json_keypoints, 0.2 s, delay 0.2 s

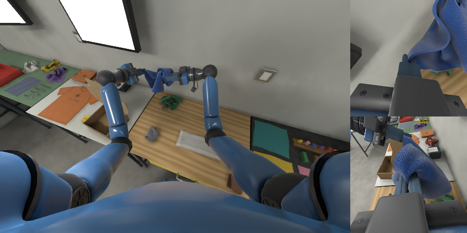R 655 37 1237, 26 91 -32, 96 -27 1, 8. L 704 188 1241, 76 -53 -37, -60 -36 -72, 3. Base. Head 0 56. Camera 102 0 1662, 56 0 -83, 0 -100 0
{"right": {"points": [624.0, -72.7, 1275.2, 641.4, 40.6, 1237.1, 668.0, 33.2, 1237.3]}, "left": {"points": [612.4, 252.0, 1285.9, 696.8, 183.9, 1233.1, 710.6, 192.1, 1249.6]}, "base": [0.0, 0.0, 0.000], "head": [0.001, 0.977]}

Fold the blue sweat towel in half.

{"right": {"points": [621.9, -78.2, 1274.7, 627.9, 38.3, 1236.5, 677.6, 24.4, 1236.8]}, "left": {"points": [607.6, 249.9, 1315.5, 695.4, 189.1, 1259.9, 705.9, 192.2, 1276.6]}, "base": [0.2, 0.0, 0.000]}
